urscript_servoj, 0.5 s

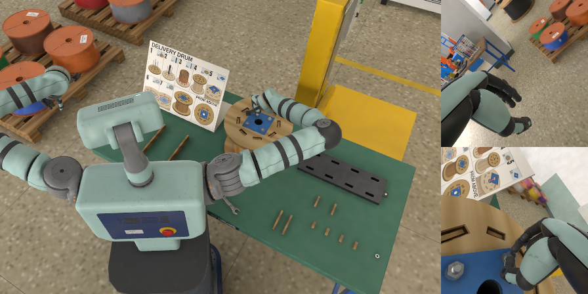R joints 70 95 -84 114 -123 38 -147, 470 -364 202, 4 3 -100, 98 17 5, 4, tips 15 27 90, 15 48 91, 5 38 53. L joints 101 93 -87 125 122 -127 161, 398 376 348, 0 0 -100, -41 -91 0, 27, tips 13 -20 104, 18 -59 105, 3 -59 105. Torso joints 346. Base. Camera -466 -208 1289, 57 -1 -82, -3 -100 -1
servoj([1.2146, 1.6539, -1.4622, 1.9894, -2.1451, 0.6655, -2.5730]) # right
rq_move(243) # right
set_thumb([0.015, 0.027, 0.090]) # right
set_index([0.015, 0.048, 0.091]) # right
set_middle([0.005, 0.038, 0.053]) # right
servoj([1.7666, 1.6233, -1.5115, 2.1886, 2.1280, -2.2252, 2.8016]) # left
rq_move(171) # left
set_thumb([0.013, -0.020, 0.104]) # left
set_index([0.018, -0.059, 0.105]) # left
set_middle([0.003, -0.059, 0.105]) # left
set_torso([0.346])
set_base([0.000, 0.000, 0.0000])

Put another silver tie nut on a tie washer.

servoj([1.2031, 1.6472, -1.4640, 1.9848, -2.1601, 0.6550, -2.5588]) # right
rq_move(255) # right
set_thumb([0.016, 0.033, 0.088]) # right
set_index([0.016, 0.043, 0.088]) # right
set_middle([0.005, 0.037, 0.053]) # right
set_base([0.000, 0.000, -0.0002])
